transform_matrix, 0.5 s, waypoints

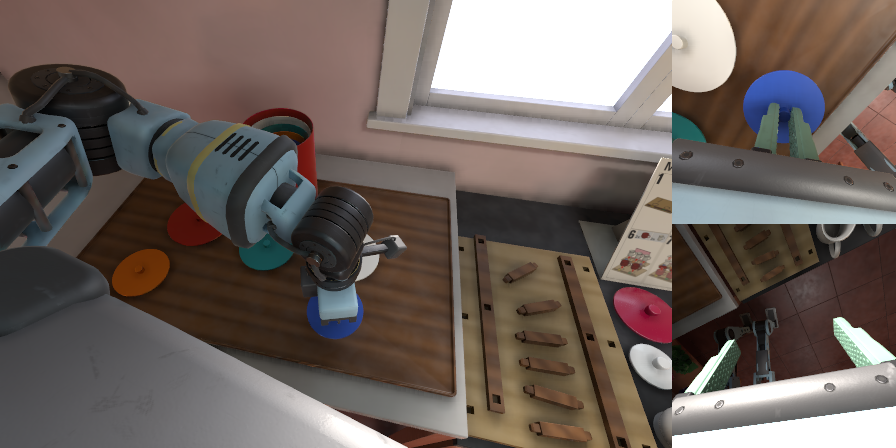R 328 -302 317, 0 0 -100, 1 -100 0, 110. L 382 113 73, 1 0 -100, -86 -50 0, 13. Base. Head 24 52. Camera 200 31 544, 56 25 -79, 41 -91 0
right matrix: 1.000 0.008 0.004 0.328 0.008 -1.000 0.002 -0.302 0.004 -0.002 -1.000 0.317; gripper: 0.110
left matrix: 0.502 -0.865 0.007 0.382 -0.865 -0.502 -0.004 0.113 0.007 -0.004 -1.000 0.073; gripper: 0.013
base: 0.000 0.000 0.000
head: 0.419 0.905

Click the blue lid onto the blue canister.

right matrix: 1.000 0.008 0.004 0.328 0.008 -1.000 0.001 -0.302 0.004 -0.001 -1.000 0.317
left matrix: 0.502 -0.865 0.002 0.452 -0.865 -0.502 0.004 0.225 -0.003 -0.004 -1.000 0.211; gripper: 0.010
head: 0.419 0.903
